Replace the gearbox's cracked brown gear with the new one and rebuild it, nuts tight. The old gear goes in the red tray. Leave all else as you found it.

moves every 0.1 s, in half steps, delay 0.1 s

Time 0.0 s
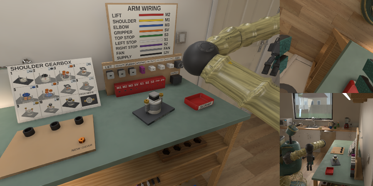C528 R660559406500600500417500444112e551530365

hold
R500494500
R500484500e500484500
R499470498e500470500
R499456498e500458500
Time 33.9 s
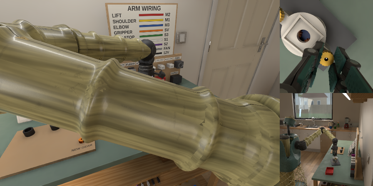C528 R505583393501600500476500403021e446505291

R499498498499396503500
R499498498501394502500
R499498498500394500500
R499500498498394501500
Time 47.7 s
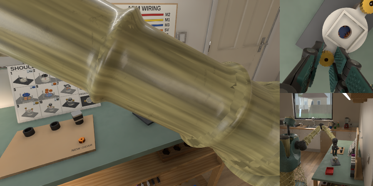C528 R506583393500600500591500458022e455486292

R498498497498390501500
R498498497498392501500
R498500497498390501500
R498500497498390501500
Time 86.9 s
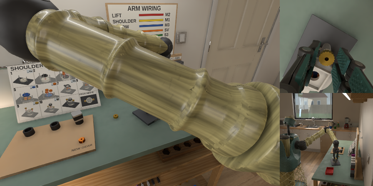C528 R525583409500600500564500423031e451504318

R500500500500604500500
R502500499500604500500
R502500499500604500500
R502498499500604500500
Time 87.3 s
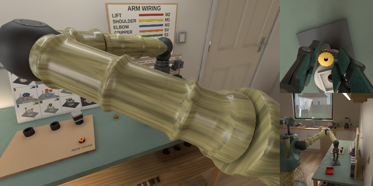C528 R526584409500600501491501400031e448514318

R502498499500604500500
R500498500500604500500
R500500500500604500500
R502500499500596500500
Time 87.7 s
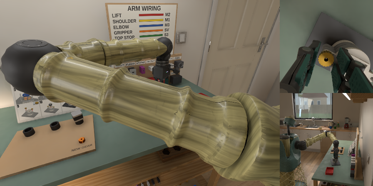C528 R525583409500600500423501436031e446522319

R502500499500580500500
R502498499498542501483
R502498499500490500500
R502498499500444500500
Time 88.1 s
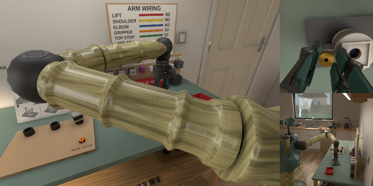C528 R525583409500600500407500462023e446525320

R501500497500414500500
R501500497501400502500
R501500497501396502500
R499500498500394500500
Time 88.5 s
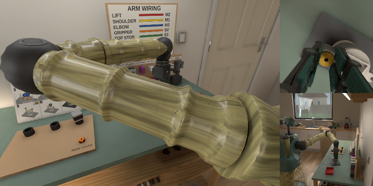C528 R526583409500600501454501411022e447517319

R501500497500394500500
R499500498498394501500
R499500498498396501500
R499500498500396500500
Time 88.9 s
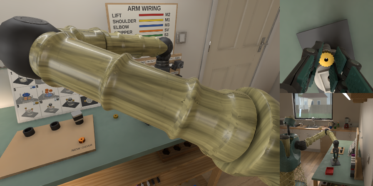C528 R526583409500600500531500405022e450508318

R499500498500396500500
R499500498498394501500
R499500498498396501500
R499500498498396501500
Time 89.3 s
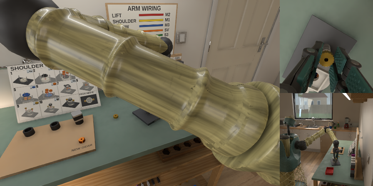C528 R526583409500600500589500455022e454498318

R498500497498394501500
R498500497498394501500
R498500497498394501500
R498500497498392501500
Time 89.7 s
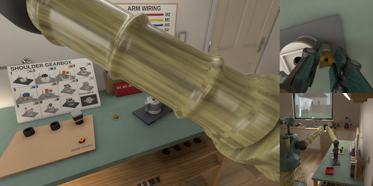C528 R526583409501600500595499533022e459486318

R498500497498390501500
R498500497498390501500
R498500497499390503500
R498500497499392503500
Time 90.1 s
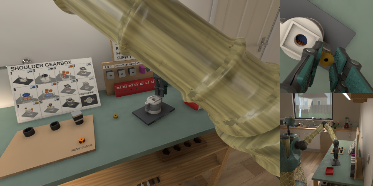C528 R526583409501600500549499587022e466476318

R498500497498406501500
R498500497498426501500
R498500497498454501500
hold
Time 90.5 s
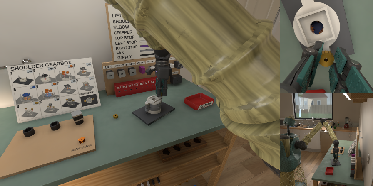C528 R526583409501600500488500599022e476464319

R498500497498496501500
hold
R499498498500500500500
hold
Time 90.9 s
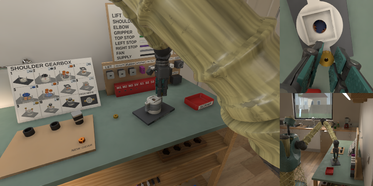C528 R526583409501600500482500598021e478462319

hold
hold
hold
R499498498500500500500
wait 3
R499500498499530503510
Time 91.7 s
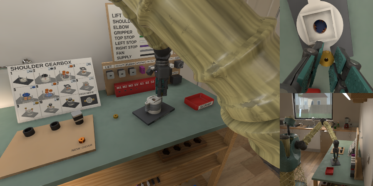C528 R526583409501600500482500598021e478462319

R498500497499558503509
R498500497500582500500
R499500498500602500500
R502500499500610500500
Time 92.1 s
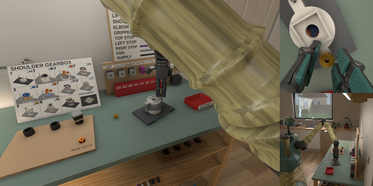C528 R525583409500600500520500598031e472468318

R502500499500608500500
R502500499500608500500
R502498499500610500500
R503500501500608500500
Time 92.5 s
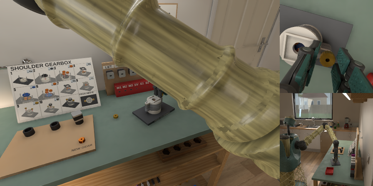C528 R525583409500600500590500543031e459487317

R500500500500604500500
R502500499500604500500
R502498499500604500500
R502498499500604500500
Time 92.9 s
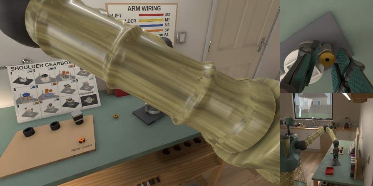C528 R525583409500600500594500465031e453499318

R502500499500604500500
R502500499500604500500
R500500500500604500500
R502498499500604500500
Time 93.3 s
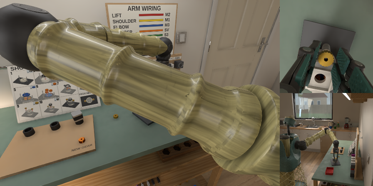C528 R525583409500600500541500409031e449510318

R502498499500604500500
R502500499500606500500
R502500499500604500500
R501498497500604500500
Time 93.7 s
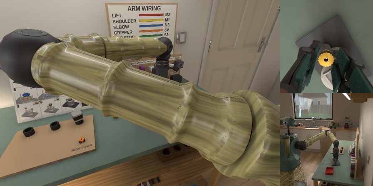C528 R526584409500600500464500407031e447519319

R500498500500604500500
R500500500500598500500
R502500499500582500500
R502498499500548500483
